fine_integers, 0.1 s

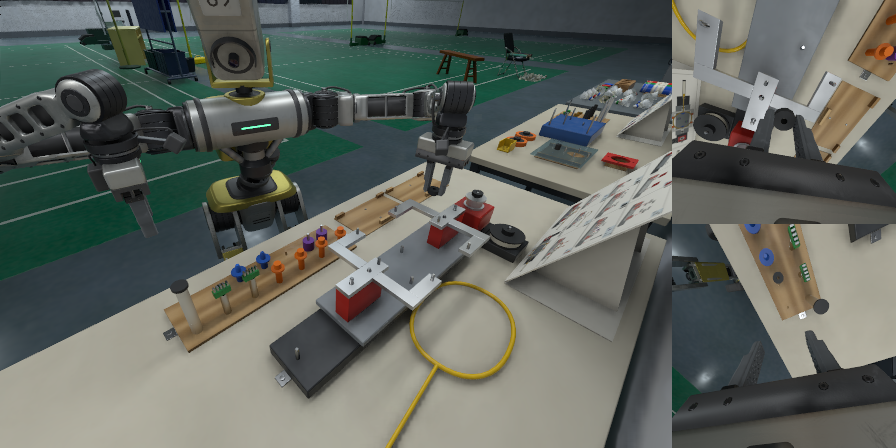R 330 -268 245, 0 0 -100, 100 9 0, 58. L 414 340 200, -1 -1 -100, -91 -42 1, 27. Base. Camera 879 -180 559, -72 38 -58, 47 88 1
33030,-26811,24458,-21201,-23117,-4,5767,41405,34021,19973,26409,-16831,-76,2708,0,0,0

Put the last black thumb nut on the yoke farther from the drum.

33025,-26812,24462,-21202,-23119,3,5767,43064,38605,19973,26467,-16866,-81,0,-8,0,-1
